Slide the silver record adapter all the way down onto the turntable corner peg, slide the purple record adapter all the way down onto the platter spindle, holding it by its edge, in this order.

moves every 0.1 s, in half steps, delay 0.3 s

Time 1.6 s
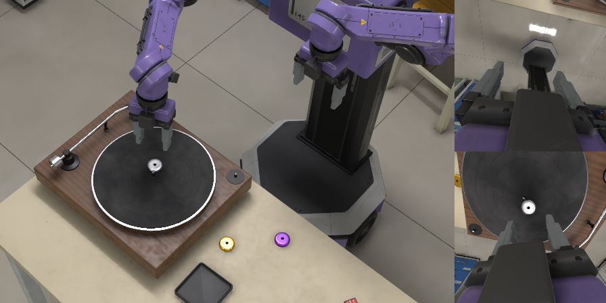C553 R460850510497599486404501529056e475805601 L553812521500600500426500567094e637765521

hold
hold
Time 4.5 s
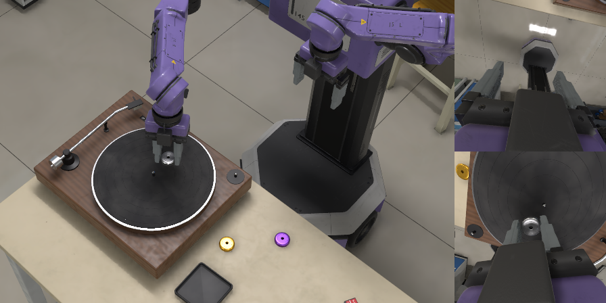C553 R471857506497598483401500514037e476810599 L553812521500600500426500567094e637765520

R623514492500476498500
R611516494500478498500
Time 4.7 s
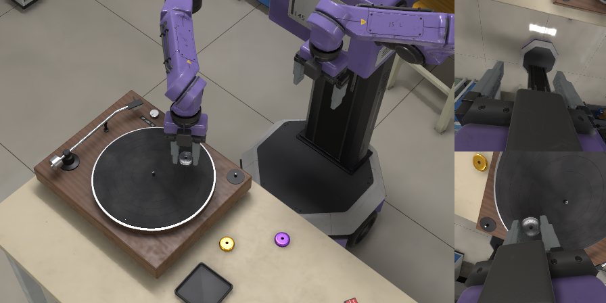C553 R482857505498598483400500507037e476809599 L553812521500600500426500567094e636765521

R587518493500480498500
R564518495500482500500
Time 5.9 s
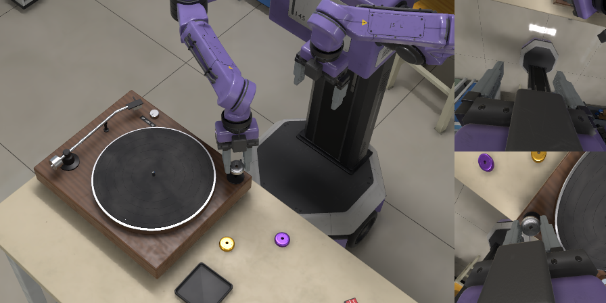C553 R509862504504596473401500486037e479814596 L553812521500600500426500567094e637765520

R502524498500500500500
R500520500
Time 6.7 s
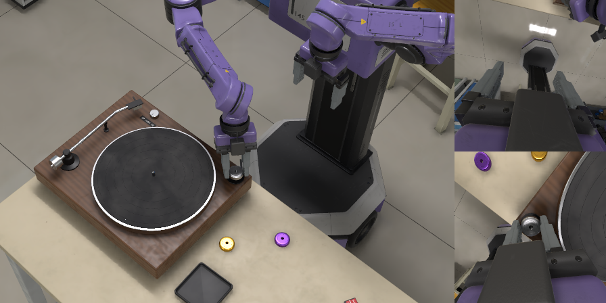C553 R509869504505595470401500486037e476819599 L553812521500600500426500567094e637765521

hold
hold
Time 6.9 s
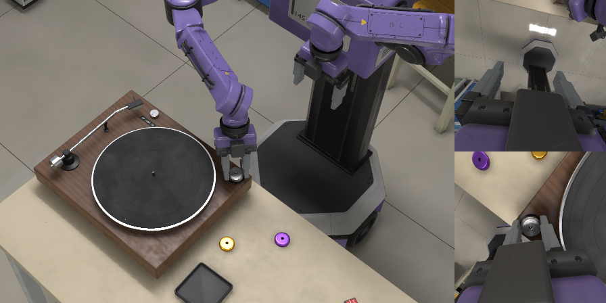C553 R509871504504595470401500486037e476820599 L553812521500600500426500567094e637765521

hold
R500502502500500500519 L496514487497502504462e501520484
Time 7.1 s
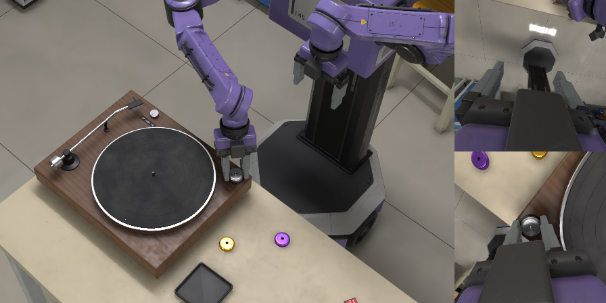C553 R509871504504595470401500486037e476821599 L553812521500600500426500567094e637765520

R499498504 L491532472495504507500e504536468
R496484511 L484554452490506510500e504550458
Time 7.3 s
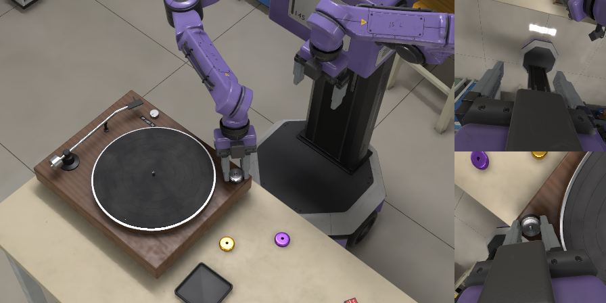C553 R509871504504595470401500486037e476822599 L553812521500600500426500567094e637765520

R490468521 L481570438490506510500e504550458
R480456545502500500500 L477584427488506512500e504554458
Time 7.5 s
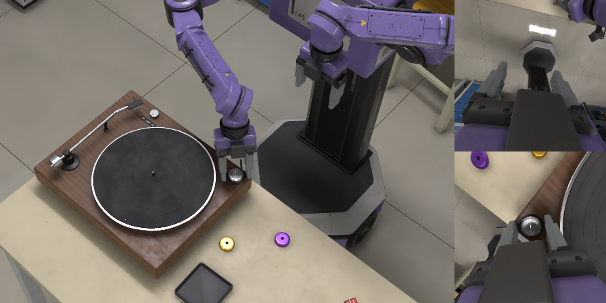C553 R509872505504595470401500486056e476822599 L553813520499600499426500567068e637766520

R467450569504500501500 L476594420488506512500e503554462
R459450592506500501500 L474598418487506514500e502550466
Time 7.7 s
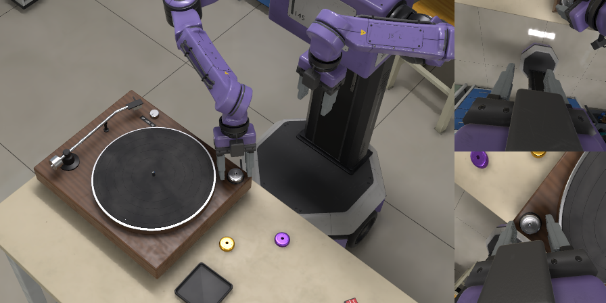C553 R509870505504595470401500486056e475822599 L551818516496600496427499569056e637770516

R453452603508500499500 L473600416487506514500e499548469
R451456611508500499500 L475600416487506514500e497550471
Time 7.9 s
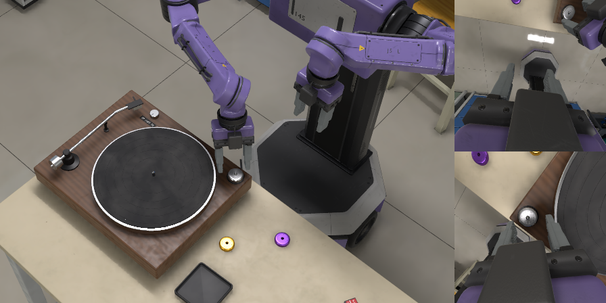C553 R507866509504595470401500486056e473820602 L549826509493600493428499570056e637774512

R449458613 L475602416487506514500e495550473
R448460617508500501500 L474602418487508514500e495554473
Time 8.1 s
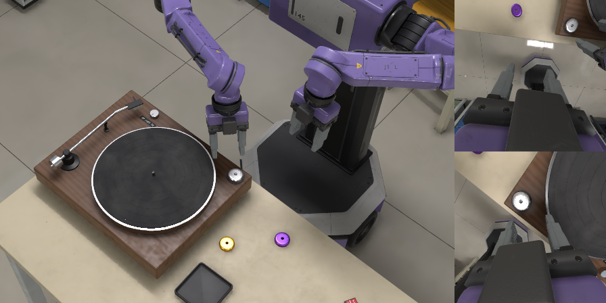C553 R503862518504596471401500486056e468818608 L547835502489599490430499571056e637779509

R448462617508500501500 L476604420487508514500e491552474
R448464617508500501500 L475606422485506514500e488552475
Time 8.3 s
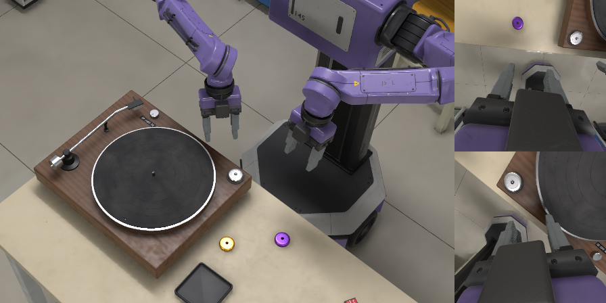C553 R499858527504596473401500486056e463815615 L544844495485598487431499573056e637783507

R448466617508498501500 L477604425485506514500e486550479
R446468616508500501500 L478600431487506514500
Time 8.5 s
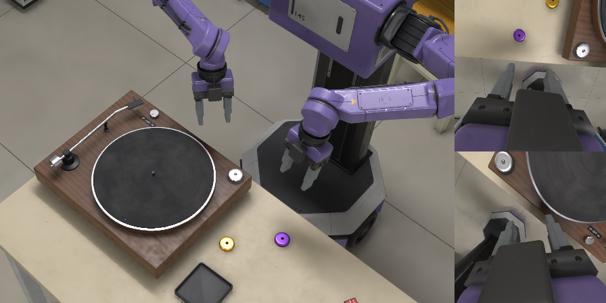C553 R494854537503597474401500486056e459814625 L542852488481597484433499574056e636787504

R448470617508500499500 L482590442487508514500
R452472609508500499500 L487574459488506512500
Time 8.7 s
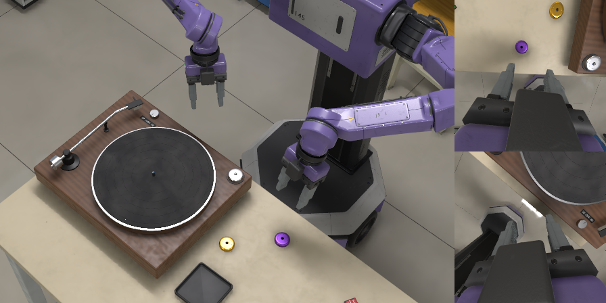C553 R490851547503597476401500486056e456812634 L540862481477595481434499575056e635792502

R458474598508500499500 L491558474488506510500
R465480579508500501500 L494534487
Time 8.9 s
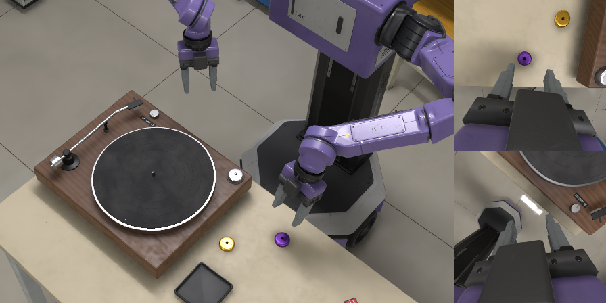C553 R485848557503597478401499486056e454811644 L538871475473594478436499577056e633796500

R473486560 L497516493497502506500
R483492536
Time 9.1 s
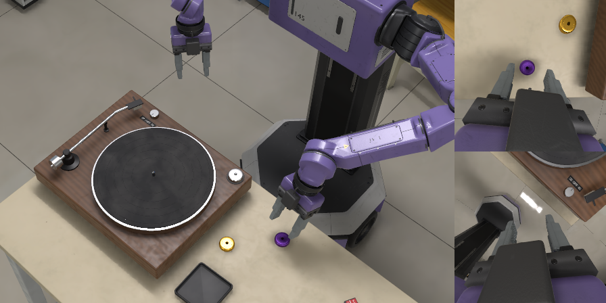C553 R481846567503598480401500486056e454810654 L537877471470592476437500578056e632799499

hold
hold
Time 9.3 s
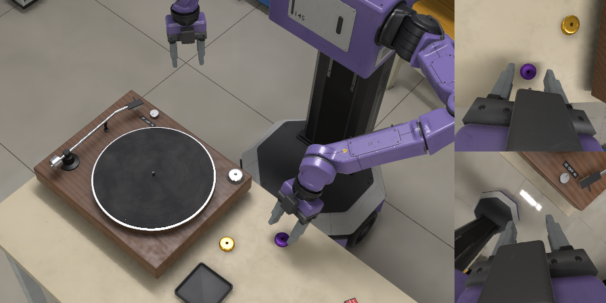C553 R478844573502598481401500486056e455809661 L536880470468591474438500579056e632801499

R500500500502500500500
hold
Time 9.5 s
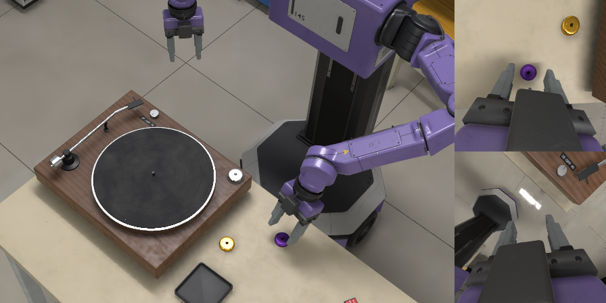C553 R477844577502598482401500486056e456809665 L536880470467591474438500579056e632801499

L500498500
hold
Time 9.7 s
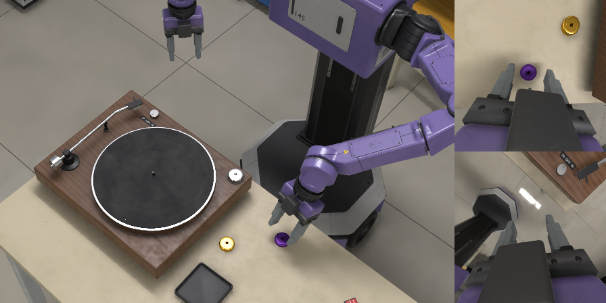C553 R477843577502598482401500486056e456809666 L536880470466591474438500579056e632801499

hold
L500514500
L498530500
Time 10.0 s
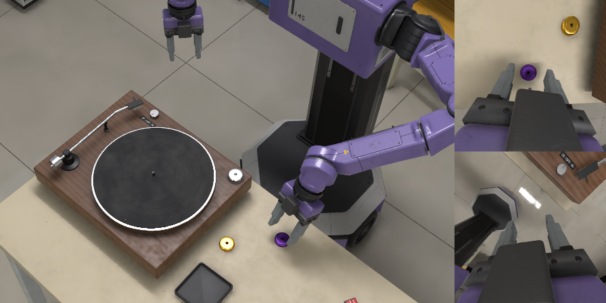C553 R477843577502598483401500486056e456809665 L536880470466591474438500579056e632801499

L498540500
L500540500e491518494
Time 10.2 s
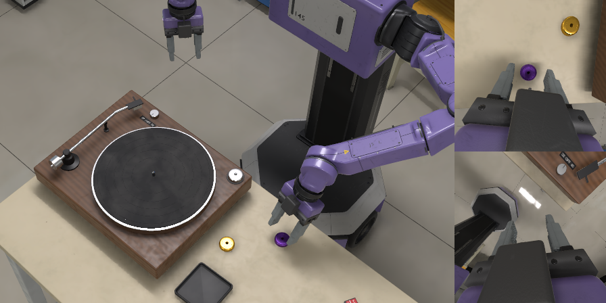C553 R477843577502598483401500486056e456809665 L536880470466591474438500579056e632801499

L500532500
L500524500
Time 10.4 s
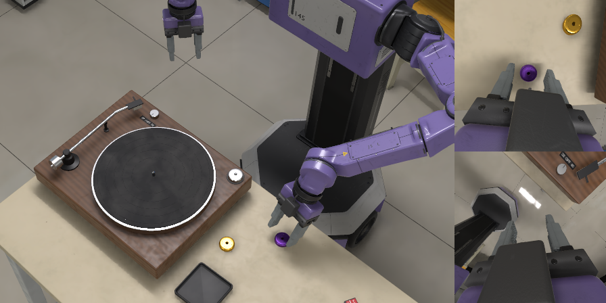C553 R477843577502598483401500486056e456809665 L536883470466591474438500579056e631801499

hold
hold
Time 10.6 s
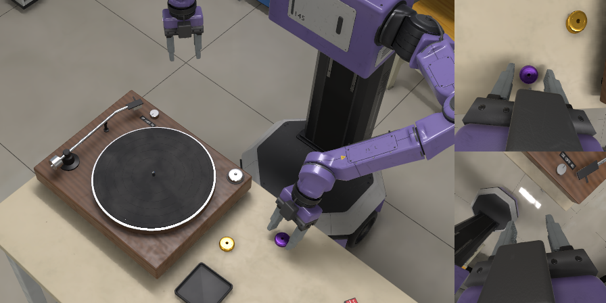C553 R477843577502598483401500486056e456809665 L536887470467591474438500579056e630803498

hold
L500500500500500500472
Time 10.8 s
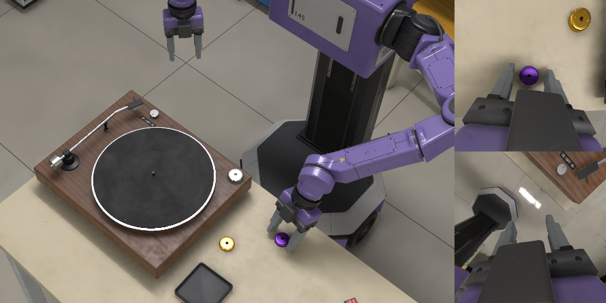C553 R477843577502598483401500486056e456809665 L536889470467591474438500579056e630804498

hold
hold
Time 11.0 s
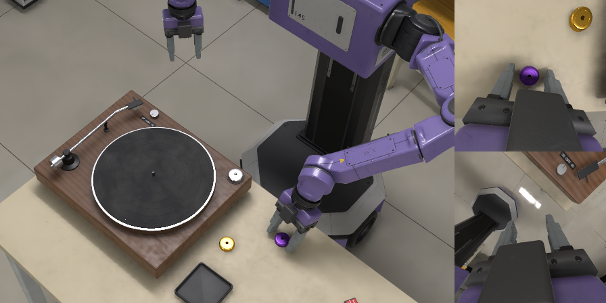C553 R477844577502598483401500486056e456809665 L536889470467591474438500579056e630804498

hold
hold
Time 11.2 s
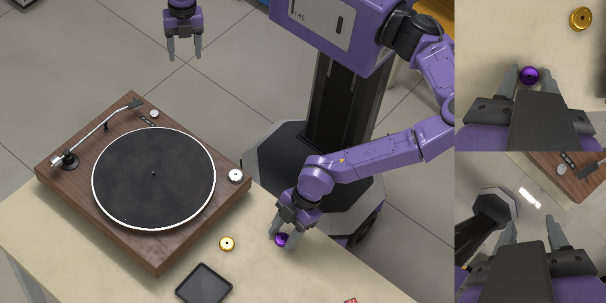C553 R477844577502598483401500486056e456809665 L536889470467591474438500579037e630804498

hold
L495480503
L489460506
L469438513
L449426521
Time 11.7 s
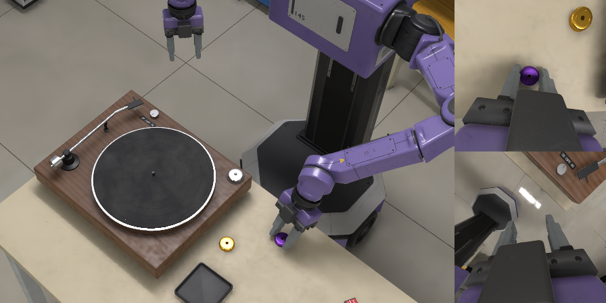C553 R477844577502598483401500486056e456809665 L536889470467591474438500579037e630804498

L428422530e447466503
L410424535e430464506
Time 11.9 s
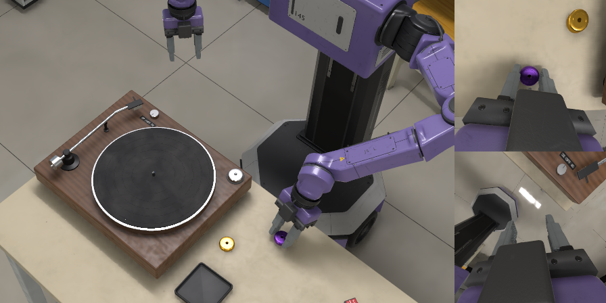C553 R477844577502598483401500486056e456809665 L535886470466591474438500579037e630803498

L399432539e415466509
L393438542e406468513
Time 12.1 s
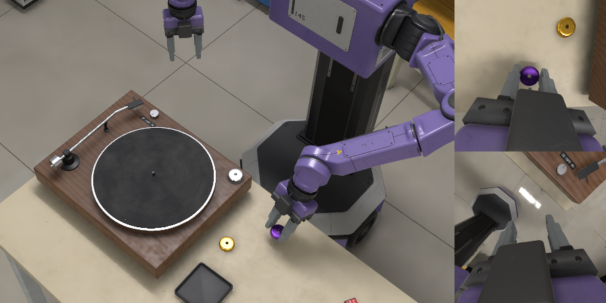C553 R477843577502598483401500486056e456809665 L532880472466591474438500579037e627800498

L390444545e401472519
L390450547e398476524
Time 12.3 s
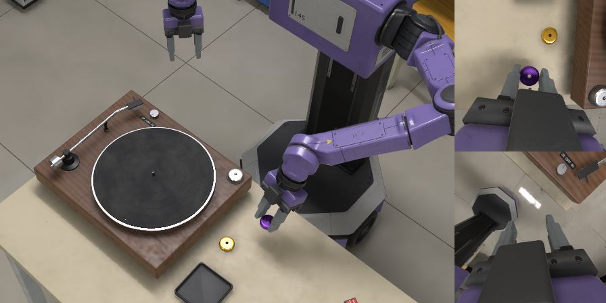C553 R477844577502598483401500486056e456809665 L524873475467591474438500579037e622797499

L388454547e397486528
L386458546e396492534
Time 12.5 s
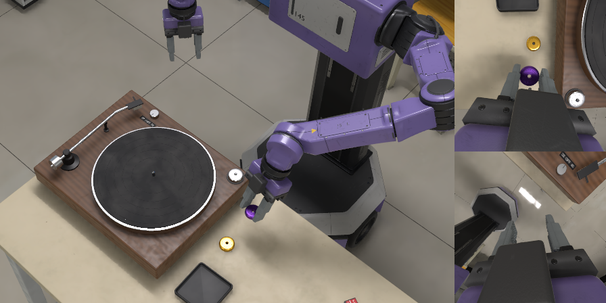C553 R477844577502598483401500486056e456809665 L515868478467591474438500579037e614794500

L384462546e395498542
L384466546e393504550
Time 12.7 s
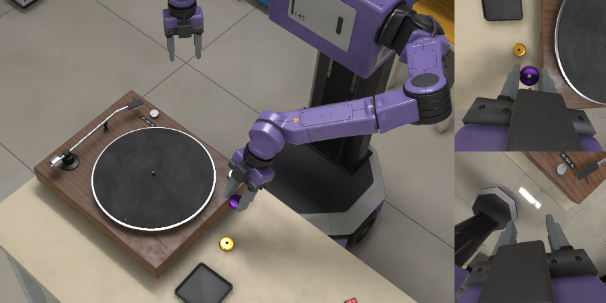C553 R477843577502598483401500486056e456809665 L505863482467591474438500579037e605792502

L382468548e392518556
L384472546
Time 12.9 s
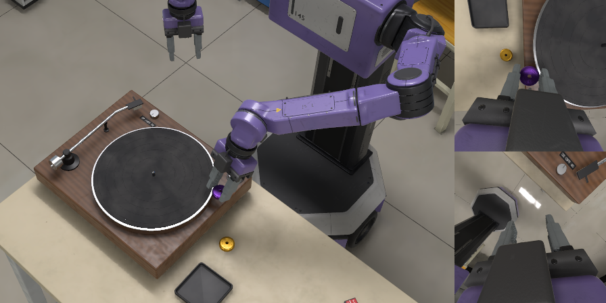C553 R477843577502598483401500486056e456809665 L496859486467591474438500579037e595791504

L391482543
L401490539
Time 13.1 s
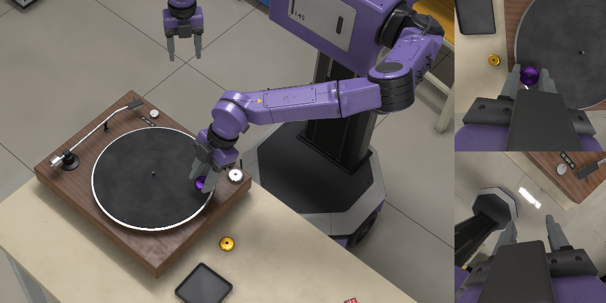C553 R477844577502598483401500486056e456809665 L485857490467591475438500579037e586791509

L423502531
L445510521
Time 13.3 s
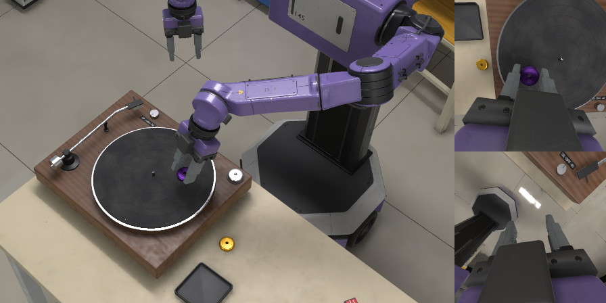C553 R477844577502598483401500486056e456809665 L475854495467591475438500579037e576793514

L472512509
hold
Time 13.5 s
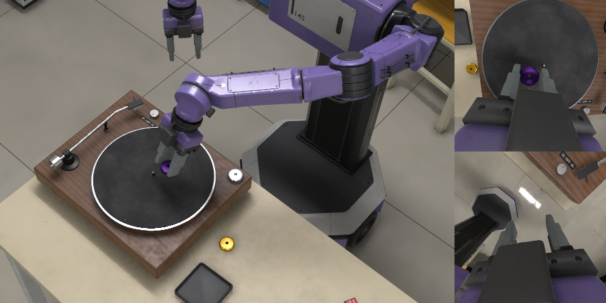C553 R477844577502598483401500486056e456809665 L466853498467591475438500579037e567796521

L498502498
hold
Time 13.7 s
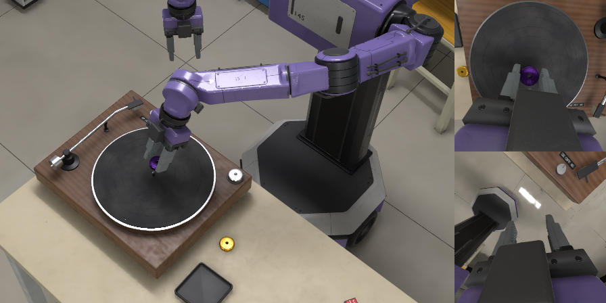C553 R477844577502598483401500486056e456809665 L460854501467591475438500579037e562800526

hold
L498512500
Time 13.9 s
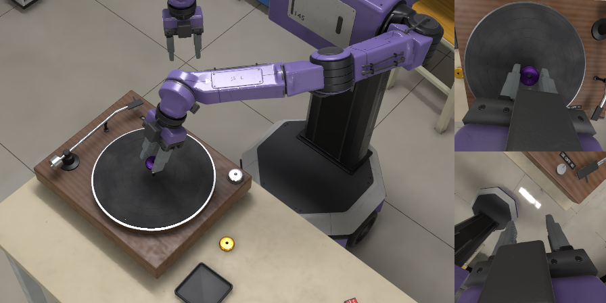C553 R477844577502598483401500486056e456809665 L459855501467591474438500579037e560801528

L498526498
L498534498
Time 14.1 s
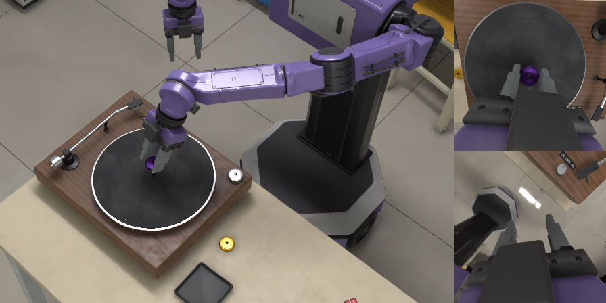C553 R477843577502598483401500486056e456809665 L459855501467591474438500579037e560801528

L498532498
L500526500
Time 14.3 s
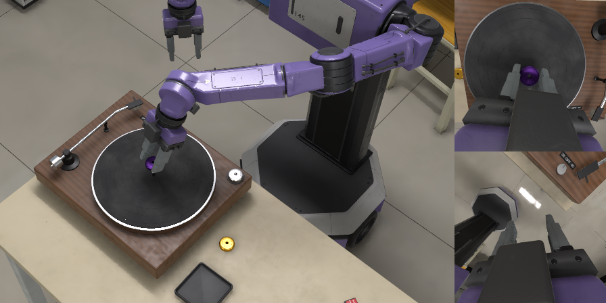C553 R477844577502598483401500486056e456809665 L459855501467591474438500579037e560801528

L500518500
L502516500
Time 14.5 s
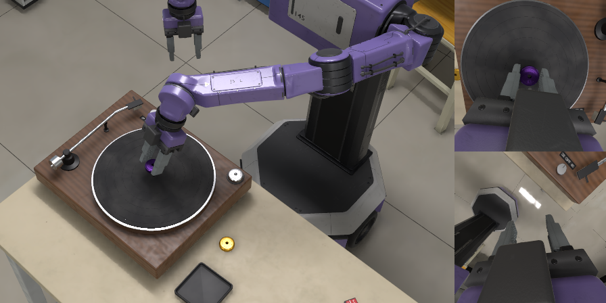C553 R477844577502598483401500486056e456809665 L458858501467591474438500579037e560802528

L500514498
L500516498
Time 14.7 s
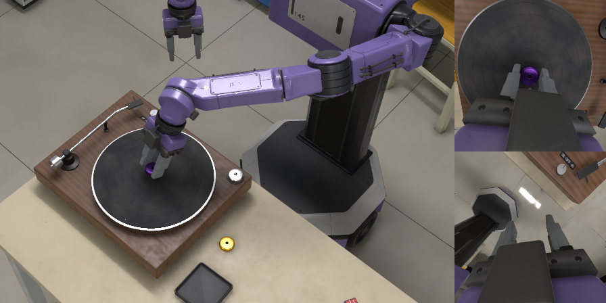C553 R477844577502598483401500486056e456809665 L458861501467591474438500579037e559804528

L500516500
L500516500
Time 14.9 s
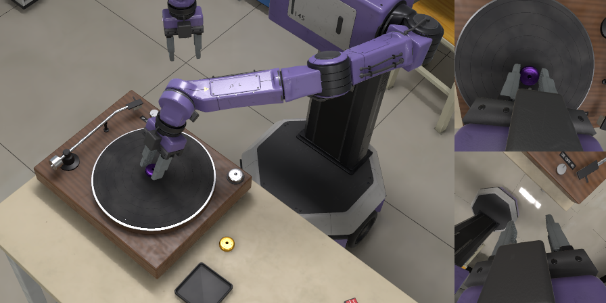C553 R477844577502598483401500486056e456809665 L458862501467591474438500579037e559804528

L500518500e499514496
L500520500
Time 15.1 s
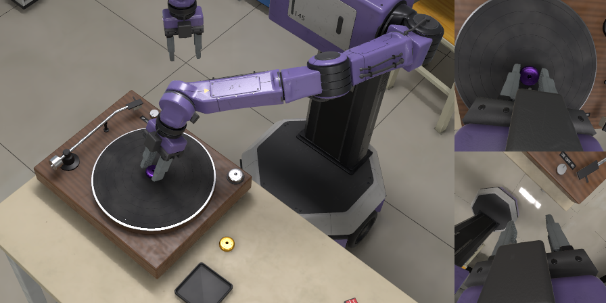C553 R477843577502598483401500486056e456809665 L458863501467591474438500579037e559805528

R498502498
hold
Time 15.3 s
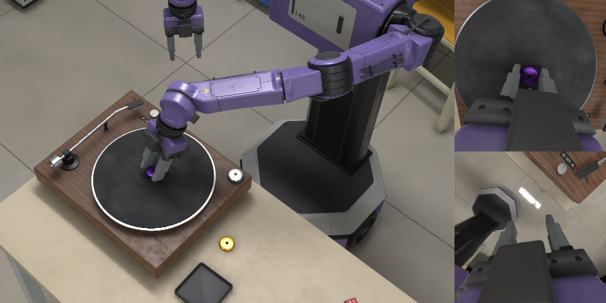C553 R477843577502598483401500486056e456809665 L458863501466590474438500579037e559804528

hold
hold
